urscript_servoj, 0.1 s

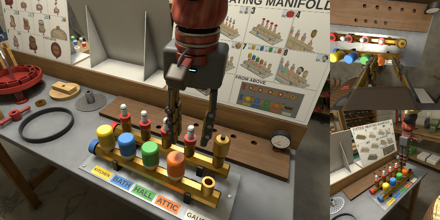R joints 41 4 38 101 0 36 -32, 397 -314 1032, 0 0 -100, -15 -99 0, 46. Torso joints 325. Base. Camera 86 -332 1322, 78 17 -60, 21 -98 -2
servoj([0.7102, 0.0717, 0.6700, 1.7570, 0.0022, 0.6355, -0.5663])
rq_move(166)
set_torso([0.325])
set_base([0.000, 0.000, 0.0000])

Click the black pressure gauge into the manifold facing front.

servoj([0.7388, 0.1712, 0.6207, 1.6290, 0.0057, 0.7156, -0.8549])
rq_move(195)
